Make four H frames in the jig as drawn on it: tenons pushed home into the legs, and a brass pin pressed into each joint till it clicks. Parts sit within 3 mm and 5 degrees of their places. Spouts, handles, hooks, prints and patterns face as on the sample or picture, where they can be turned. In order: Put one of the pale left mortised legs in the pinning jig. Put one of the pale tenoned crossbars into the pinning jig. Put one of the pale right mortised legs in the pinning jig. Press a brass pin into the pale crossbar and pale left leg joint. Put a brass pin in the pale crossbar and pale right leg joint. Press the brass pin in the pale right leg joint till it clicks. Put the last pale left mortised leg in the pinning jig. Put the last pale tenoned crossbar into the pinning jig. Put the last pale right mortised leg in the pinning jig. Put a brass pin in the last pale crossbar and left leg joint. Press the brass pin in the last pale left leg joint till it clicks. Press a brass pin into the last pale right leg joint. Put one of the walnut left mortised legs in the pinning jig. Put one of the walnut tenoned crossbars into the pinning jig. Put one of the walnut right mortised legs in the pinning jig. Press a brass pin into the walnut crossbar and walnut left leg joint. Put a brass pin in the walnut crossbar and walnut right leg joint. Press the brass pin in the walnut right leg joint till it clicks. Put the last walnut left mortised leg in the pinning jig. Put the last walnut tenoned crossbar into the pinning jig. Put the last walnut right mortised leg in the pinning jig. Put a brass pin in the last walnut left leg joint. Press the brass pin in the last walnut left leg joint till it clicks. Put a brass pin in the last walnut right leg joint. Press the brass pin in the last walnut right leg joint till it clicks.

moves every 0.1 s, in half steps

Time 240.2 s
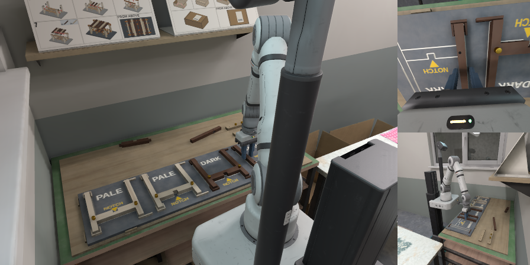C531 R550678495500600502412501453026e549541447

R458466513500486502511
R429480525499476504500
R405492529499470504500
R393500535499466504500
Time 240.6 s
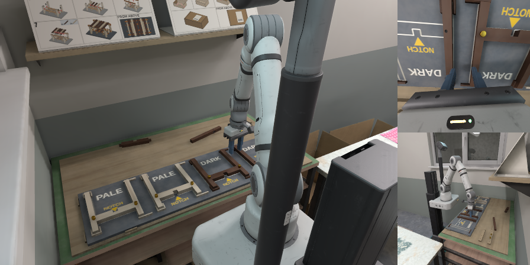C531 R535674500498600501421499439037e543540445

R391500534499466506500
R391500534499466506500
R389498534501466506500
R389500534501464506500
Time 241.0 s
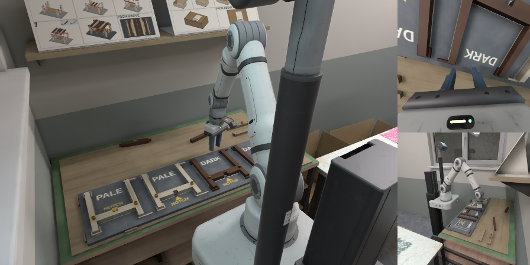C531 R516674506495600500436496423037e532544449

R391500536501464506500
R391500536501466506500
R391500534503466507500
R391500534502466509500
